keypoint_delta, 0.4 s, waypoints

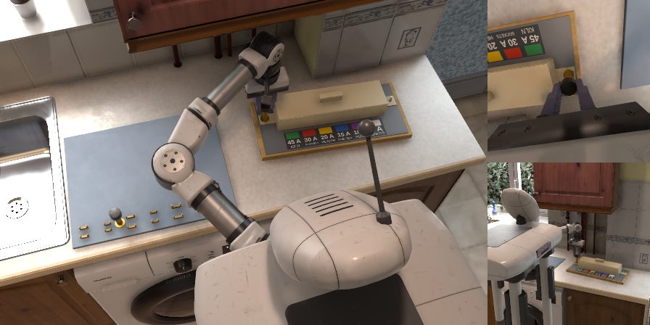R 45 1156 869, 1 100 1, -97 1 -24, 28. Base. Camera 1252, -1 86 51, 100 1 0

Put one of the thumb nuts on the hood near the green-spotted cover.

R498499499479499548522500455 B500500500
